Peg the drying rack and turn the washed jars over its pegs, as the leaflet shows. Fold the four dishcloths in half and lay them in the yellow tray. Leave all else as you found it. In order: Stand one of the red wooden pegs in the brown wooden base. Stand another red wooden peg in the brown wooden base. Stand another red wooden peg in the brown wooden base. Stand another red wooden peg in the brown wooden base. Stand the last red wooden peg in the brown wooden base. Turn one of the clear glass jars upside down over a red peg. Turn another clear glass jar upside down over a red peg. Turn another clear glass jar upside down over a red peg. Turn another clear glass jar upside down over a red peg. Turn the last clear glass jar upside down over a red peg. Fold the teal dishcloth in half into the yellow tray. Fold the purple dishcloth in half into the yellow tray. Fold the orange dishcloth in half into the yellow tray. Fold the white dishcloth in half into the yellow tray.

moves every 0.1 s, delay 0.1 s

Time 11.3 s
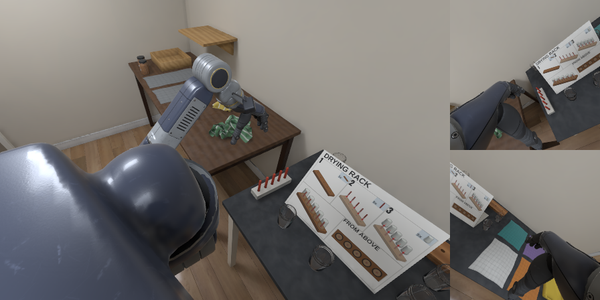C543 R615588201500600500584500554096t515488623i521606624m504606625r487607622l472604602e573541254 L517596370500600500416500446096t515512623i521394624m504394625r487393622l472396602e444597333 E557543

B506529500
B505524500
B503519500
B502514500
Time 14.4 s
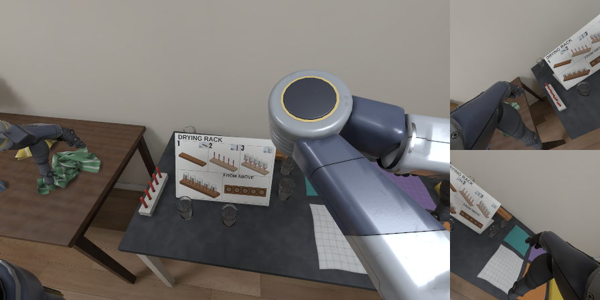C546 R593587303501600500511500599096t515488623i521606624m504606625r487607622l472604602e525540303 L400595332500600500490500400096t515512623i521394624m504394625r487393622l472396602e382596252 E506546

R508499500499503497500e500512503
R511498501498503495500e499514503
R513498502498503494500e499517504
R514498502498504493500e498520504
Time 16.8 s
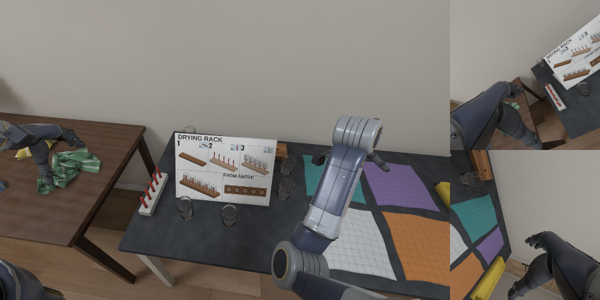C546 R601605348578562491507506600096t515488623i521606624m504606625r487607622l472604602e538621279 L400595332500600500490500400096t515512623i521394624m504394625r487393622l472396602e382596252 E506546

R457569519495482507500e523521465
R456556519496480512500e524512478
R459532522499480515500e524503495
R466508525501480515500e525498508
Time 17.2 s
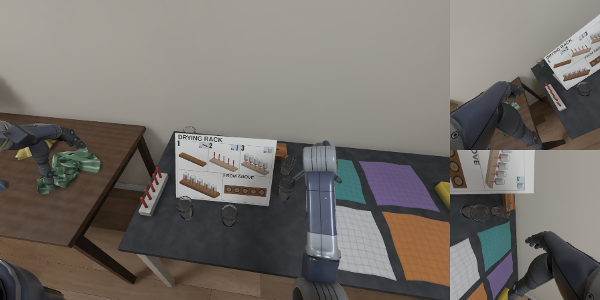C546 R581633358570571507478512597096t515488623i521606624m504606625r487607622l472604602e548630265 L400595332500600500490500400096t515512623i521394624m504394625r487393622l472396602e382597252 E506546

R474492525502481513500e527494515
R481485521503481511500e529491516
R485483516502482510500e532490513
R489484511501482509500e534489511
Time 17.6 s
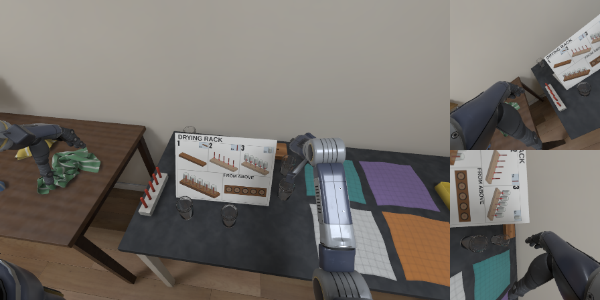C546 R568631369551582526450504586096t515488623i521606624m504606625r487607622l472604602e559628269 L400595332500600500490500400096t515512623i521394624m504394625r487393622l472396602e382596251 E506546

R494488506500483507500e535488508
R497491501499484506500e536488504
R500494496498485506500e537487500
R504498491497487506500e536486497
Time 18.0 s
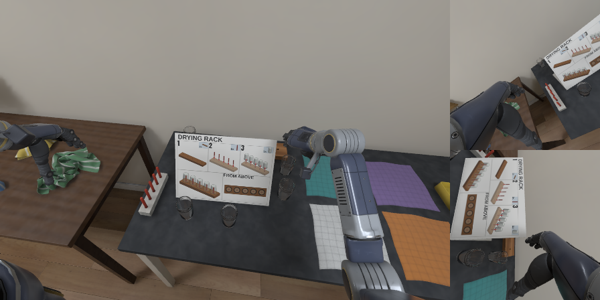C546 R564628371534587535430499571096t515488623i521606624m504606625r487607622l472604602e574623272 L400595332500600500490500400096t515512623i521394624m504394625r487393622l472396602e382596252 E506546

R508501488496489505500e536485494
R511503485495491505500e536484492
R513505483494493506500e534483490
R515507481493494506500e532483488
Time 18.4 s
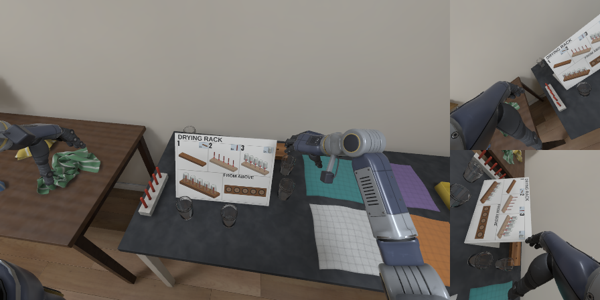C546 R566630365521592533420497559096t515488623i521606624m504606625r487607622l472604602e590617269 L400595332500600500490500400096t515512623i521394624m504394625r487393622l472396602e382597252 E506546

R517508480493496505500e530482486
R519509479492499505500e527483485 L501499499
R519510478492501505500e524483485
R519510477492501505500e522484484
